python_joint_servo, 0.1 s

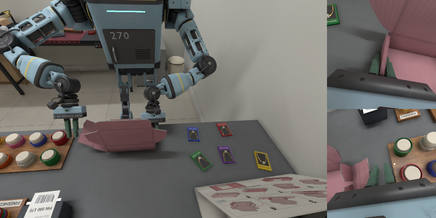R joints 82 51 -94 111 26 -61 79, 528 -245 844, 62 -1 -79, 0 -100 1, 16. L joints 65 27 -82 97 11 -73 78, 527 104 785, 64 2 -77, 0 -100 -3, 14. Torso joints 470. Base. Camera 941 86 1374, -71 9 -69, 10 99 3
right.servo_j([1.428, 0.892, -1.638, 1.929, 0.454, -1.073, 1.380])
right.gripper.move(0.016)
left.servo_j([1.143, 0.468, -1.439, 1.693, 0.195, -1.273, 1.364])
left.gripper.move(0.014)
torso.move(0.470)
base.move(0.000, 0.000, 0.000)

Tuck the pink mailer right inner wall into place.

right.servo_j([1.438, 0.789, -1.609, 1.921, 0.469, -1.165, 1.391])
right.gripper.move(0.019)
left.servo_j([1.131, 0.463, -1.450, 1.666, 0.153, -1.255, 1.383])
left.gripper.move(0.013)
